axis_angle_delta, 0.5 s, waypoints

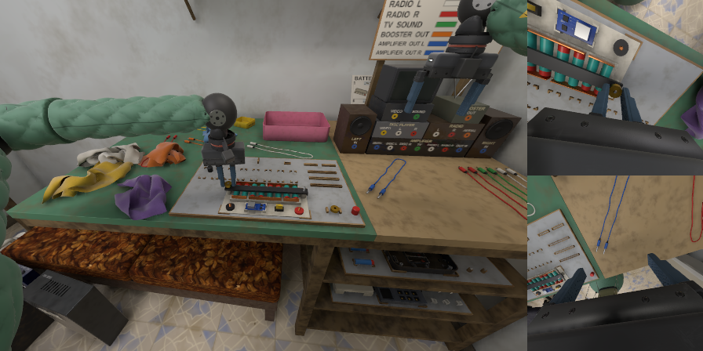R 727 -305 1088, 0 0 -100, 0 -100 0, 110. L 585 221 881, 0 0 -100, -30 95 0, 22. Base. Camera 147 18 1232, 80 17 -57, 21 -98 0

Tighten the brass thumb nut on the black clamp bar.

right position: 0.0 0.0 -0.1; rotation: 0.98 0.22 -0.03 0.1
left position: 0.0 0.0 0.0; rotation: 0.00 0.00 -1.00 62.2; gripper: 0.0
base: 0.0 0.0 0.0
